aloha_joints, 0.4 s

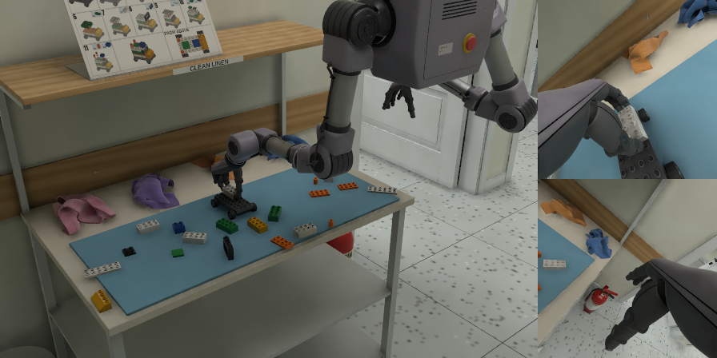R joints -26 19 139 9 -75 14, 331 -310 237, 0 0 -100, 100 0 0, 96, tips 15 -12 123, 26 105 124, 5 106 125, -16 106 122, -40 102 103. L joints 1 2 86 4 -51 0, 484 283 58, -1 -2 -100, -100 0 1, 57, tips 15 -10 125, 24 -82 125, 5 -82 125, -12 -43 56, -27 -36 54. Torso joints 603. Base. Camera -948 1187 935, 72 -53 -44, -60 -80 -1
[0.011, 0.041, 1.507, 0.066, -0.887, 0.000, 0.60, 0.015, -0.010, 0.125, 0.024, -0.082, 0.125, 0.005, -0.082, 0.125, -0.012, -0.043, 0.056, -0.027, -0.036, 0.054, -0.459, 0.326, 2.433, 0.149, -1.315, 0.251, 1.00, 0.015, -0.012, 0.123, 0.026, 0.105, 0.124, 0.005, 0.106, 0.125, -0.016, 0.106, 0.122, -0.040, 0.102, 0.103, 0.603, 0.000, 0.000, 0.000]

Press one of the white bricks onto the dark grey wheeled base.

[0.008, 0.038, 1.486, 0.066, -0.875, 0.000, 0.44, 0.019, -0.049, 0.116, 0.022, -0.062, 0.122, 0.005, -0.063, 0.120, -0.012, -0.043, 0.056, -0.027, -0.036, 0.054, -0.464, 0.335, 2.439, 0.151, -1.315, 0.260, 1.00, 0.015, -0.012, 0.123, 0.026, 0.105, 0.124, 0.005, 0.106, 0.125, -0.016, 0.106, 0.122, -0.040, 0.102, 0.103, 0.602, 0.000, 0.000, 0.000]
